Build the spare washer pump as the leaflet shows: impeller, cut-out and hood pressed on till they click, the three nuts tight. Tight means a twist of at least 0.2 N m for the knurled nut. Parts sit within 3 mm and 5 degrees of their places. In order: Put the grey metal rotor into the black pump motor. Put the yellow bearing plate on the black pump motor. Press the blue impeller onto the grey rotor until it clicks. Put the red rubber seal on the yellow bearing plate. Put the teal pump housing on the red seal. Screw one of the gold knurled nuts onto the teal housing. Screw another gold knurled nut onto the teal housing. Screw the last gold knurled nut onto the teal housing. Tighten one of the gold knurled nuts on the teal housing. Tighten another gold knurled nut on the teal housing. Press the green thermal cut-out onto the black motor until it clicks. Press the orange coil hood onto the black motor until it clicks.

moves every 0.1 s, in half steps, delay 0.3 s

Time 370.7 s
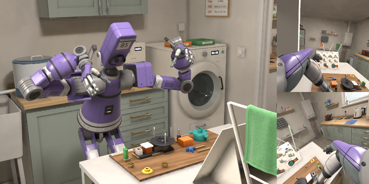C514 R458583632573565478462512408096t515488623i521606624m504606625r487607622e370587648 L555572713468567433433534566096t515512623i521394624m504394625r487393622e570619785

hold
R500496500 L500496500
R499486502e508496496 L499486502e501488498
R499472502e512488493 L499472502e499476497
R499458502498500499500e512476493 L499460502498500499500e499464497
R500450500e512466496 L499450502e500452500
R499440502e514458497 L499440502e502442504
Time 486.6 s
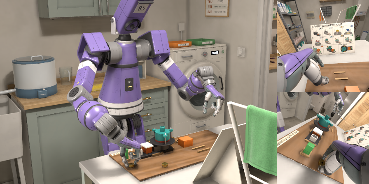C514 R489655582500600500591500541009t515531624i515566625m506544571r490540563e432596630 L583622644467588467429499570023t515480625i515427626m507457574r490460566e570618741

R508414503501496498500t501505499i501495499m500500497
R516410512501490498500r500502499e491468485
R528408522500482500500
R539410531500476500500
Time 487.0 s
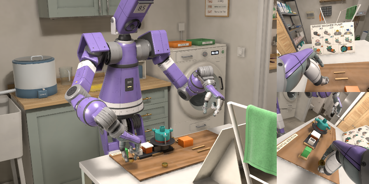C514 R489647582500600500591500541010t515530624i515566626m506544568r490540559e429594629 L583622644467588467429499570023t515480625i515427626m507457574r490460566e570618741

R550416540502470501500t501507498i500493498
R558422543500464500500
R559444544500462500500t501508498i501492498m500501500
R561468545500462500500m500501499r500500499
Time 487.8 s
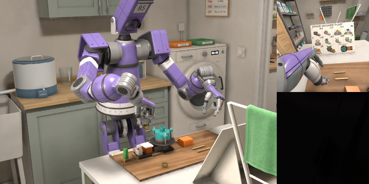C514 R506617595500600499570500571010t515530624i515566625m507544565r490542558e440584624 L583622644467588467429499570023t515480625i515427626m507457574r490460566e570618741

R558532543500464500500r500499502
R551544538500470500500
R538544530500476500500i500494498m500500501
R525534520500484500500 L500500500
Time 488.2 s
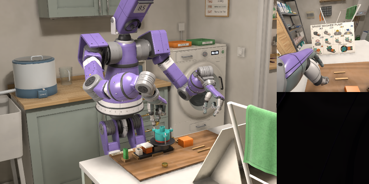C514 R517617603501600500552499586011t515530624i515566626m507545565r490542558e454583625 L583622644467588467429499570023t515480625i515427626m507457574r490460566e570618741

R513518510498492499500
R505508504r500501499
Rm500500499
R500500500500500500500
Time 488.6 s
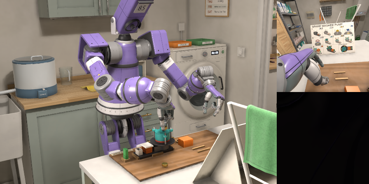C514 R526626611500600501532499595010t515530625i515566625m507544566r490541559e464584628 L583622644467588467429499570023t515480625i515427626m507457574r490460566e570618741

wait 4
R500502500
R500504500
R498510499
R497512500
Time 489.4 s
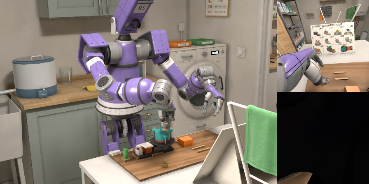C514 R527627611500600500531500595010t515530625i515566625m507544565r490542558e464585628 L583622644467588467429499570023t515480625i515427626m507457574r490460566e570618741

R499514502
R500512500
R500510500
R500508500
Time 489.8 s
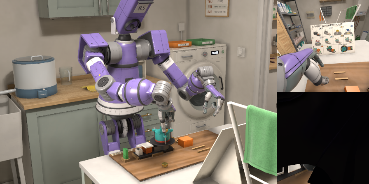C514 R527629611500600500531500595010t515530625i515566625m507544565r490542558e464585629 L583622644467588467429499570023t515480625i515427626m507457574r490460566e570618741

hold
R500502500
Ri501495499
Rm500500501
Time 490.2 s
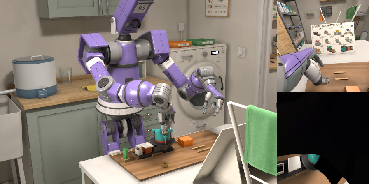C514 R527631611500600500531500595010t515530625i515566625m507544565r490542558e464586629 L583622644467588467429499570023t515480625i515427626m507457574r490460566e570618741

Rr500499501
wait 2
Re498488493
hold
Re493482489
R500500500500518500500
R500500500500546500500
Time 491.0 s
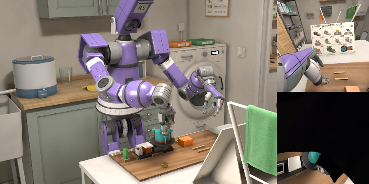C514 R527631611500600500531500595011t515530625i515566625m507544566r490541559e464585629 L583622644467588467429499570023t515480625i515427626m507457574r490460566e570618741

R499502502500578500500
R499500502500600500500e394538498
R499500502500614500500t501507498i500493499
R499500502501616498500t502508498i501492498m500500499r500501499
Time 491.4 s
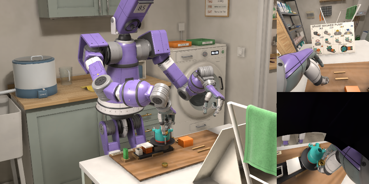C514 R527631611500600500539500592010t515530625i515566625m507544566r490541559e459585627 L583622644466588467429499570023t515480625i515427626m507457574r490460566e569618741

R500500500500614497500t502509498i501491498m500500498r500501498
R500502500500614497500t503510497i502490497
R502502501500616497500t503512497i502489497m500501498r500501498
R502502501500616500500i501489497
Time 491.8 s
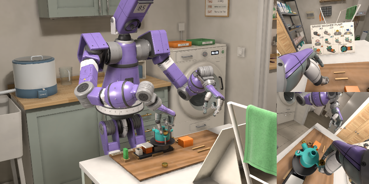C514 R527631611499600500594501535010t514530624i515566625m507544566r490542559e438592628 L583622644466588467429499570023t515480625i515427626m507457574r490460566e569618741

R502500501500616500500
R503500500500618500500t503511497m500500499r500500499
R503500500499620502500e582530519
R503500500499620502500
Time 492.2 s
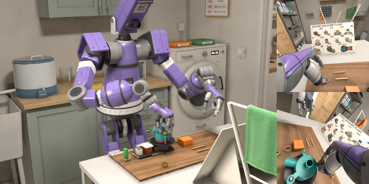C514 R527631612500600501590501456010t515531624i516566625m507545564r490543557e432597631 L583622644467588467429499570023t515480625i515427626m507457574r490460566e570618741

R503500500498604503500
R502500501498578503500
R502500501499560502500e556486503
R504500501500552503500e538432461
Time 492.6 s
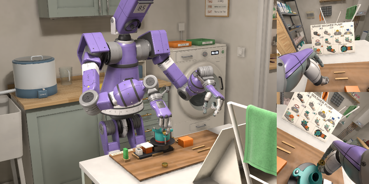C514 R527631612501600501529501404010t515530624i515565625m507545563r490543556e446604635 L583622644467588467429499570023t515480625i515427626m507457574r490460566e570618741

R504500501500556503500e539384434
R501502498500574503500e557358441
R498502499502592501500e575372470
R500498497503608502500e585396498
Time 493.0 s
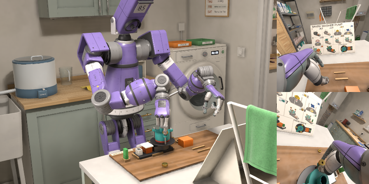C514 R527632612501600500482500402009t514531624i515566625m507545563r490543556e458601635 L583622644467588467429500570023t515480625i515427626m507457574r490460566e570618741

R500500497503616502500e588426518
R500498497500604503500e573452527
R500498497500584503500e554472525
R498498499502550501500
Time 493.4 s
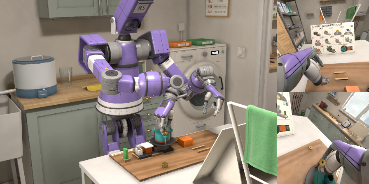C514 R527632612501600500429501429009t515531624i515566625m507545563r490543556e471576628 L583622644467588467429500570023t515480625i515427626m507457574r490460566e570618741

R500500500500522500500 L500500500
hold
hold
hold
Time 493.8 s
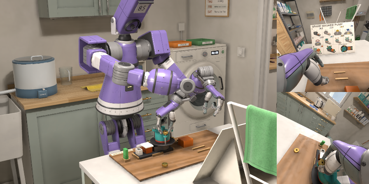C514 R527632611500600500402500481010t515531624i515566625m507545563r490543556e482570632 L583622644467588467429499570023t515480625i515427626m507457574r490460566e570618741

Rt502509498i501490498e502492501
R498500499500498500500t501504499i501496499
R498500499500496500500t500499500i500501500
R500500500502494501500t500499500i500501500
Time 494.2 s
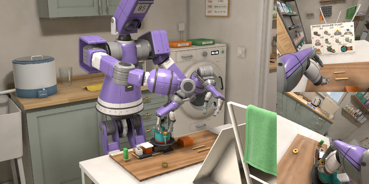C514 R527632611500600500401500483010t515531624i515566625m507545563r490543556e482570632 L583622644467588467429500570023t515480625i515427626m507457574r490460566e570618741

R500494500500486500500t500499500i500502500
R500490500500470500500t500498500i500502500
R500492500500440500500t500497500i500503500e469476478
R500496500500414500500i500502500e457468471
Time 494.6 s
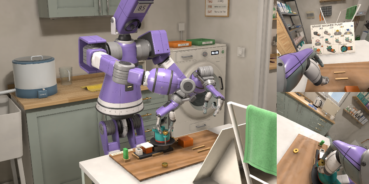C514 R527631611500600500402500479012t515529624i515567625m507545563r490543556e482568632 L583622644467588467429499570023t515480625i515427626m507457574r490460566e570618741

R500498500500400500500t500497500i500501500m500499504r500499503
R499500502500394500500m500498507r500498506
R499500502500392500500t500498500m500498507r500497507e430466470
R499500502503392500500m500500506r500498506
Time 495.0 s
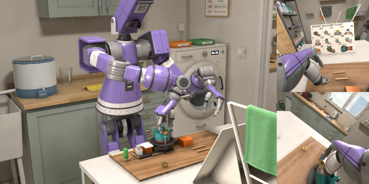C514 R527630611500600500416500445016t515526624i515570625m507545563r490543556e477564628 L583622644466588467429499570023t515480625i515427626m507457574r490460566e570618741

R500498500503392500500m500500505r500499504e417468476
R499502502500392500500m500500502r500500503
R497500500500394500500m499500502e411476483
R497500500501392498500
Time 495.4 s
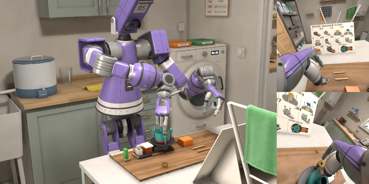C514 R527630611500600500478500403017t515524624i515570625m507543570r490540563e463558622 L583622644467588467429500570023t515480625i515427626m507457574r490460566e570618741

R498500499501390498500e420478495
R498500499501394498500
R500498497501412498500
R501500496503432500500
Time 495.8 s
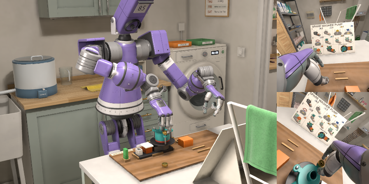C514 R527630612499600500551500414018t515524624i515570625m506543573r490540566e446553619 L583622644466588467429499570023t515480625i515427626m507457574r490460566e570618741

R501500496503442500500e508462503
R501498496501446498500
R501498496500448497500e500504500
R502498497500450500500e482550496
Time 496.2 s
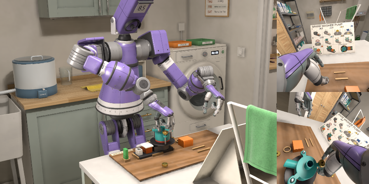C514 R527630612499600500594501466018t515524624i515570625m506543574r490540566e437548619 L583622644467588467429499570023t515480625i515427626m507457574r490460566e570618741

R501500498500452500500e478576495
R500502500500450500500e487576497
R500502500500434500500e502586501
R498500499500414500500
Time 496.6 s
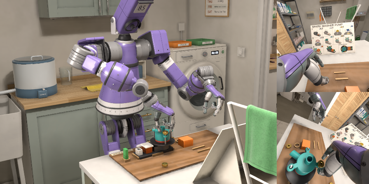C514 R527630612500600500600500497018t515524624i515570625m506543574r490540566e437548619 L583622644467588467429500570023t515480625i515427626m507457574r490460566e570618741

R498500499500400500500
R501500498500392500500
R503502500500390500500
R503500500500390500500
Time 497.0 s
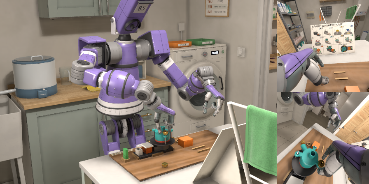C514 R527630611499600500591501542018t515524624i515570625m506543574r490540566e438564619 L583622644467588467429499570023t515480625i515427626m507457574r490460566e570618741

R503500500499392502500
R503500500498388503500
R503500500496394502500
R501500498496400502500
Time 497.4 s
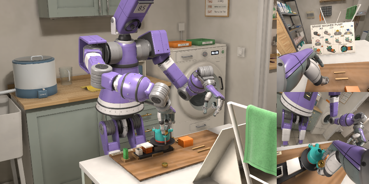C514 R527630611501600501538499592018t515524624i515570625m506543574r490540566e458570622 L583622644467588467429499570023t515480625i515427626m507457574r490460566e570618741

R500500500496412502500
R499502502495434503500e574502564
R498504499495456503500e553508555
hold
